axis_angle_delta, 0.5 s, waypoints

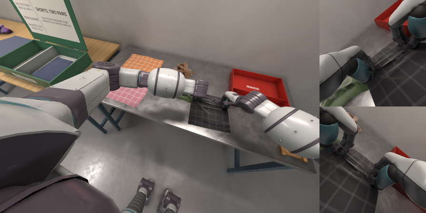R 713 -190 20, 1 0 -100, 97 22 1, 0, tips 21 57 149, 31 67 153, 6 67 152. L 700 -24 19, 2 -1 -100, -100 5 -2, 0, tips 23 -53 150, 30 -72 153, 7 -67 152. Base. Head 24 57. Camera 155 29 670, 49 22 -84, 41 -91 0

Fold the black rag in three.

right position: 0.0 0.0 -0.2; rotation: -0.47 0.88 -0.09 0.1; thumb: 0.4 2.0 -0.9; index: -0.3 -1.7 -0.8; middle: 0.0 -0.7 -0.2
left position: 0.0 0.0 -0.1; rotation: 0.23 0.97 -0.10 0.1; thumb: 0.3 -2.4 -1.1; index: -0.2 1.9 -0.7; middle: 0.0 0.4 -0.2
head: -0.1 0.0
